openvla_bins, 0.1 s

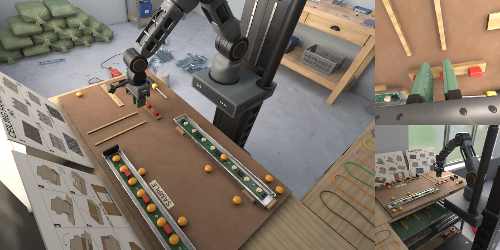R -201 -95 907, -8 70 70, -64 -58 51, 18. Base. Camera 680, 9 -70 -71

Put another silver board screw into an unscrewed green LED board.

111 118 137 128 128 128 48 128 128 128
